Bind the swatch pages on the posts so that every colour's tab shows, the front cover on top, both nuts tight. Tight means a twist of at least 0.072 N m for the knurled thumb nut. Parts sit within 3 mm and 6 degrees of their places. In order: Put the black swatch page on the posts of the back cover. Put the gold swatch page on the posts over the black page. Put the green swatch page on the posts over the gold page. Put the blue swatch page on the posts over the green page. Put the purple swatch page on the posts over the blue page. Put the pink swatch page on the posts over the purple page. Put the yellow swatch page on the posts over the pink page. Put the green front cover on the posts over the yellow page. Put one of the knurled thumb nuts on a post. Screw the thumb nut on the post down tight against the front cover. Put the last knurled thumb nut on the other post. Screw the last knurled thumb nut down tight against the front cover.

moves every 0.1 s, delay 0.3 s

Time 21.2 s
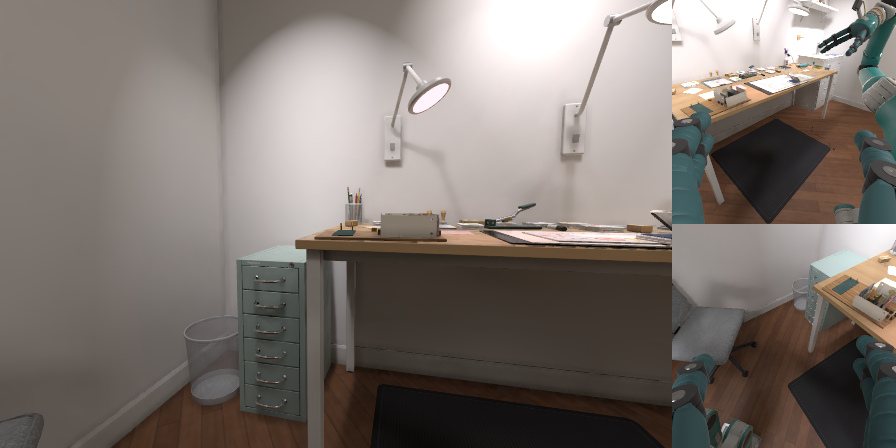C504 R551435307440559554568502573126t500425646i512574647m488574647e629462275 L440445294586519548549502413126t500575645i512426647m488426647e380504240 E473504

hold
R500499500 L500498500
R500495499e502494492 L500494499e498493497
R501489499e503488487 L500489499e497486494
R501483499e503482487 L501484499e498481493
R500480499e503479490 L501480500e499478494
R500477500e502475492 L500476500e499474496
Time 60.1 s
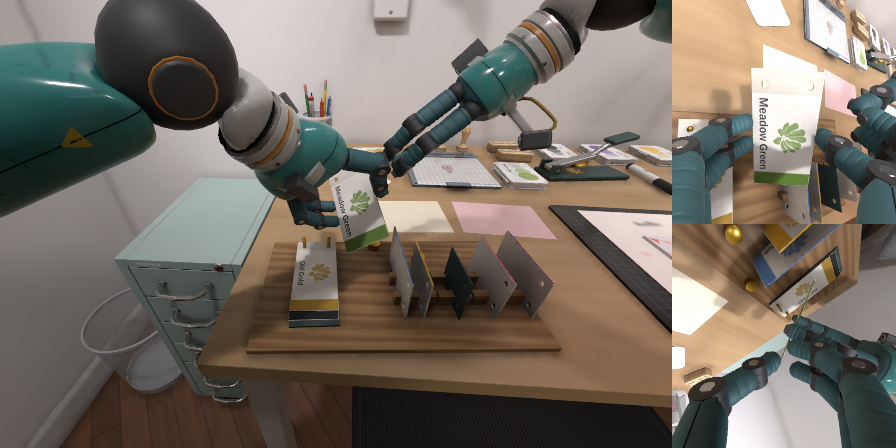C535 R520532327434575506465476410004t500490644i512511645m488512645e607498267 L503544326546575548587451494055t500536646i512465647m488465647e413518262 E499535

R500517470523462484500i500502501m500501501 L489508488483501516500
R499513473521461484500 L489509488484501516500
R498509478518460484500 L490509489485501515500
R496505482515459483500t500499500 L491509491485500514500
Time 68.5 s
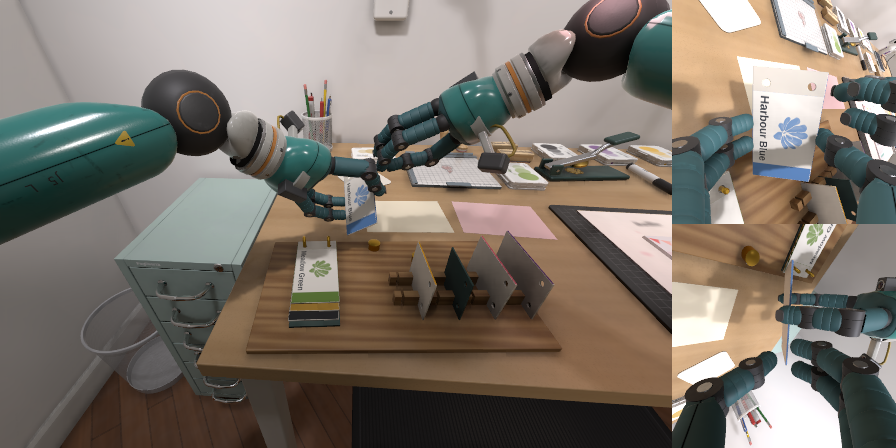C535 R521534341430566527434454440012t500485645i512514647m488514646e605506264 L506548337565565539576442470054t500536645i512465646m488464647e416520262 E499535

R522503474522465478500 L490501478485494521500
R522504472521464478500 L486503475485494522500
R522504471519464478500 L484506474486494521500e517491512
R522503471518463479500 L485507478487495519500
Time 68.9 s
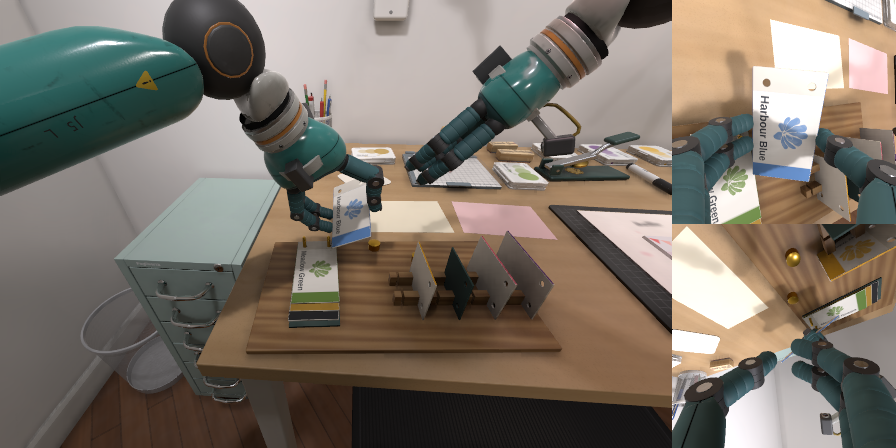C535 R529534333441579520460494409012t500485645i512514647m488514647e611500263 L503549330543585530590460487054t500536645i512465646m488464647e420514269 E499535

R523504471517462479500 L488508482488496517500
R523505471516461479500 L491508487489496516500e515485513
R522505472515461479500 L494509491490497514500e515480515
R521506474513461478500 L496506497494498509500e510485510
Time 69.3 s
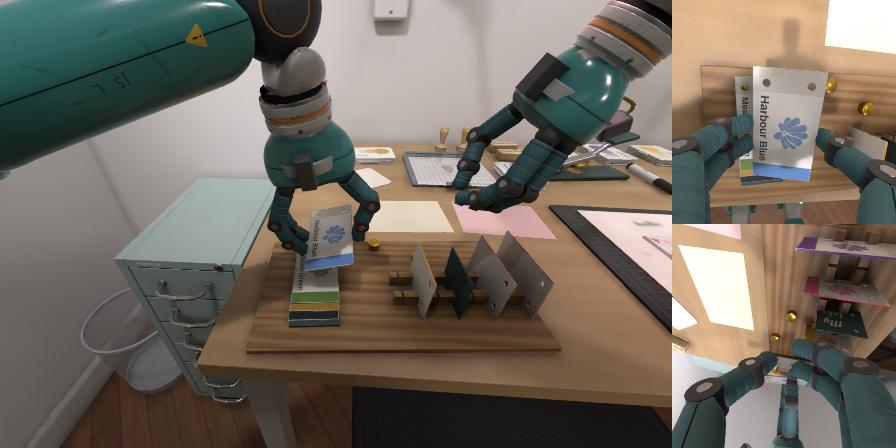C535 R541536319461590519525530408012t500485645i512514647m488514647e621490258 L495552318509599512600490502054t500536645i512465646m488464647e428509275 E499535

R519507476512461477500
R516509480512462477500
R513512484511463477500
R508513491509470480500
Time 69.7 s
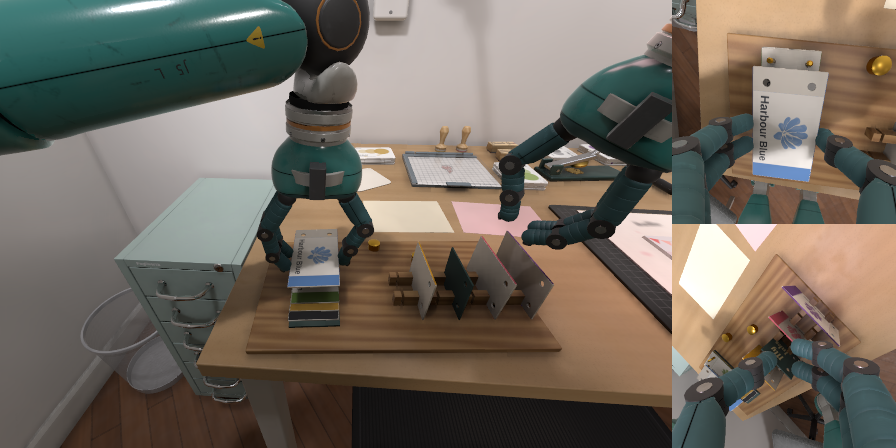C535 R551539307480595523579529446012t500485645i512514647m488514647e626483254 L493555315492600500599508507054t500536645i512465646m488464647e432503279 E499535

R504512497507478485500
R501507500504488492500
hold
hold
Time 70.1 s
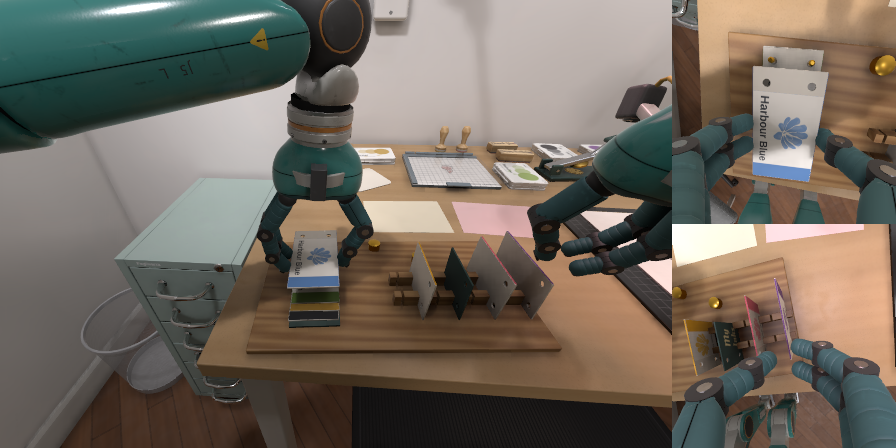C535 R556543302496595531599507490012t500485645i512514647m488514647e627482254 L493555315492600500600508506054t500536645i512465646m488464647e432504279 E499535

hold
R500507502 L500503506
R500513504 L499506511
R500515503 L499507511
